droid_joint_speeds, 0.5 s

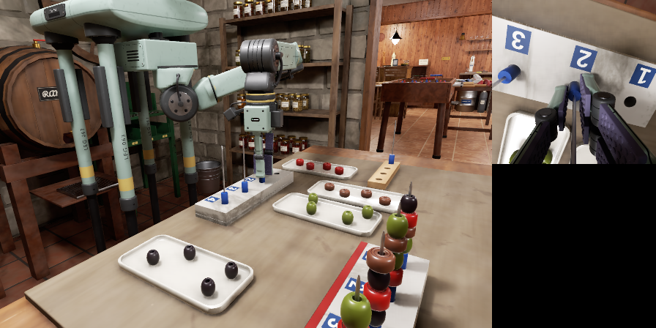R joints -53 107 79 127 70 89 88, 580 -89 73, 0 0 -100, -27 96 0, 12. Torso joints 608. Base. Camera 942 -661 291, -55 78 -29, 82 57 -3

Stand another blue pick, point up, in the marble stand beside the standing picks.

[0.00, 0.00, 0.00, 0.00, 0.00, 0.00, 0.00, 0.74, 0.000, 0.000, 0.000, 0.000]
